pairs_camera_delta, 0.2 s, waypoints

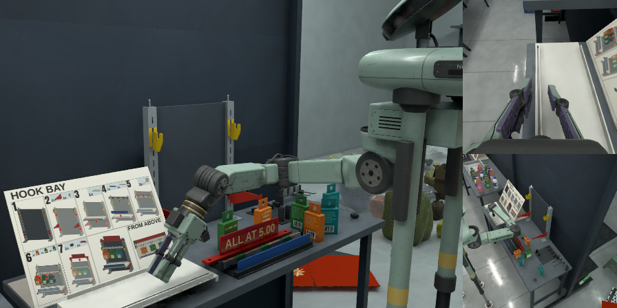R -171 271 1081, -49 82 -29, -67 -13 73, 30. Base. Camera 575, 0 -98 -19

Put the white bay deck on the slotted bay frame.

position x=+0 y=+11 z=-5 rotation rx=-0.1 ry=-1.0 rz=+0.4 | base forward=+0 left=+0 turn_left=+0.0
